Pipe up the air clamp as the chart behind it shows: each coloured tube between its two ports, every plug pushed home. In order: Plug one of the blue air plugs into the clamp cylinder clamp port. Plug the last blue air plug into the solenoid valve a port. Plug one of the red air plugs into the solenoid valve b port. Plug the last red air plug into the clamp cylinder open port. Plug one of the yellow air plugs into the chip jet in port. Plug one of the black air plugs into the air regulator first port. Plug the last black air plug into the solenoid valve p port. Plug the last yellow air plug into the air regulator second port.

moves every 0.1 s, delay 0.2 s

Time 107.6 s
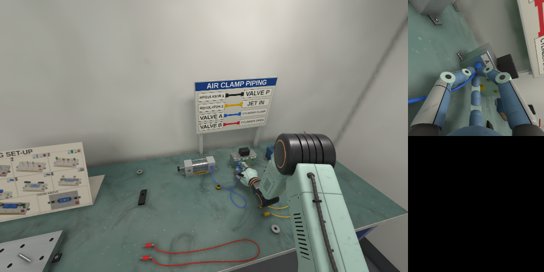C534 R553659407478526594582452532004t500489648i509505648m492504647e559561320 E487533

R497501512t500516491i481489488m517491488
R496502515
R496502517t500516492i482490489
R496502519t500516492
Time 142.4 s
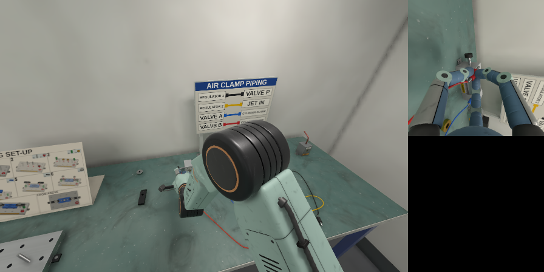C534 R474642382477537590548424544007t500487646i505503643m487508646e515542295 E487533

R497507531501507497500
R496506522501504499500
R497504511
hold
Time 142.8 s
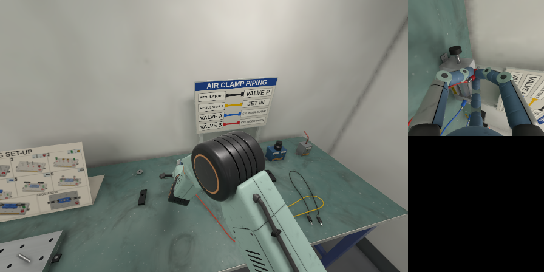C534 R476644397494534594550420532007t500487646i505503643m487508646e511551301 E487533

hold
hold
R500505500t500504498i502501501m504494497
R501510500i503501501m503495498
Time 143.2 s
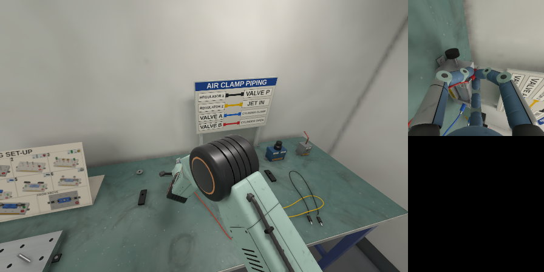C534 R475645400496534594551420531007t500487646i505503643m487508646e510553302 E487533

R501509500t500503499i504502502
R501506500m502496498
R501507500t500502500m501495499
R501507500t500501500i502501501
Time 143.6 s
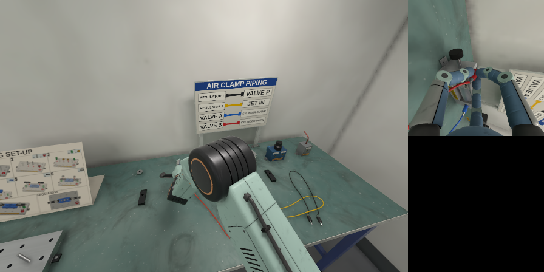C534 R475648401495533594551420531009t500488646i508505644m488510646e509555303 E487533

R501507500
R500506500i500501500
R500504500i499499500m502496499
hold
